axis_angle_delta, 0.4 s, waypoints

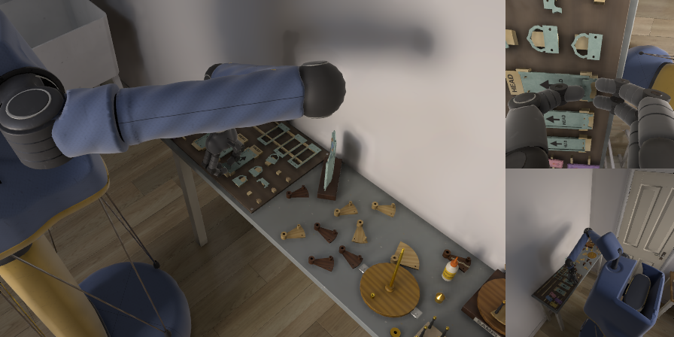R 535 -101 834, 1 -1 -100, -99 -11 0, 14, tips 0 -20 158, 15 17 160, -15 17 160. Base. Camera 58 -1063 2033, 34 57 -75, 82 -57 -5

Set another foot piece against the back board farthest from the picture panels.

position: 0.0 0.4 -0.9; rotation: 0.94 -0.31 -0.16 0.2; gripper: 1.1; thumb: 0.0 0.2 -0.1; index: 0.0 -0.1 -0.1; middle: 0.0 -0.2 -0.1
base: 0.0 0.0 0.0
